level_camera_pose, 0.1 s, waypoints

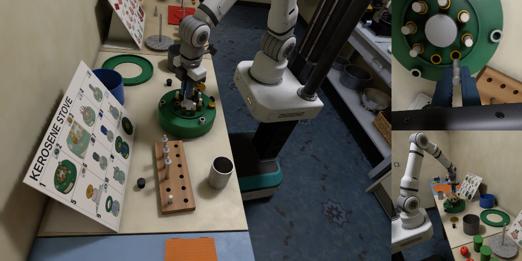R 38 553 678, 0 100 0, 69 0 -73, 10. Base. Camera 722, 9 73 67, 99 -13 0
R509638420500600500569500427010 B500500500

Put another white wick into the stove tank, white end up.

R510641420500600500569500428000
